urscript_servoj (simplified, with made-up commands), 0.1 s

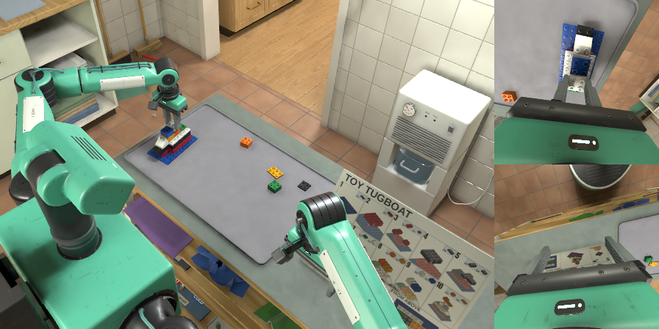R joints 100 65 -78 131 -72 103 -111, 405 -276 255, 0 0 -100, 0 100 0, 110. L joints 94 67 -99 93 91 -84 37, 589 473 101, 0 0 -100, -20 98 0, 31. Torso joints 595. Base. Camera -74 -566 1158, 49 50 -72, 72 -69 1
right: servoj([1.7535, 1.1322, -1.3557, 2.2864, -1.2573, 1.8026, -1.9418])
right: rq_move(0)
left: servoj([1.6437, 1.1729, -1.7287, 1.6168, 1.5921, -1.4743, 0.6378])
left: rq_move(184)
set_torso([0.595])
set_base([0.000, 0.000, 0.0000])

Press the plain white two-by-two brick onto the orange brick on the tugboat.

left: servoj([1.6405, 1.1730, -1.7294, 1.6168, 1.5913, -1.4718, 0.6374])
left: rq_move(212)
set_base([0.000, 0.000, -0.0003])
